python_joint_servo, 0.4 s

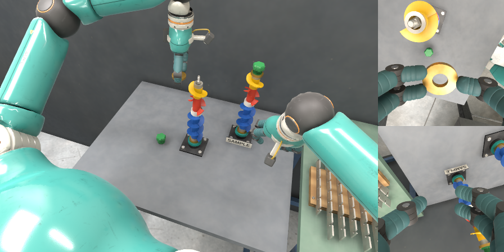R joints 131 97 -75 128 99 -74 -30, 486 -219 279, 46 20 -87, -10 98 17, 33, tips 0 -25 145, 12 25 147, -12 24 146. L joints 146 52 -83 81 119 -104 93, 505 78 343, -2 2 -100, -87 -50 1, 30, tips 0 25 130, 12 -22 131, -12 -23 131. Torso joints 361. Base. Camera 16 -261 763, 59 36 -72, 55 -84 3
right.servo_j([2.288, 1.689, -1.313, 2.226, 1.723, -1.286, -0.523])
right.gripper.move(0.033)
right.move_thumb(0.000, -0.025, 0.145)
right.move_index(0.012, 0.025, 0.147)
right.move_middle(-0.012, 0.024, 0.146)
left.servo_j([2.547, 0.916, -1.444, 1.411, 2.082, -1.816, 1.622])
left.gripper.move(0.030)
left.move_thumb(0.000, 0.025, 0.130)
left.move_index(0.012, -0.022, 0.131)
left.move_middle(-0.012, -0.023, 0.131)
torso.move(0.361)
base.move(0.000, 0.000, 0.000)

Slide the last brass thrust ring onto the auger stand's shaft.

right.servo_j([2.290, 1.690, -1.311, 2.227, 1.724, -1.287, -0.523])
right.move_middle(-0.012, 0.023, 0.147)
left.servo_j([2.539, 0.760, -1.458, 1.097, 2.014, -1.867, 1.462])
left.gripper.move(0.015)
left.move_thumb(0.000, 0.018, 0.126)
left.move_index(0.012, -0.017, 0.128)
left.move_middle(-0.012, -0.017, 0.128)
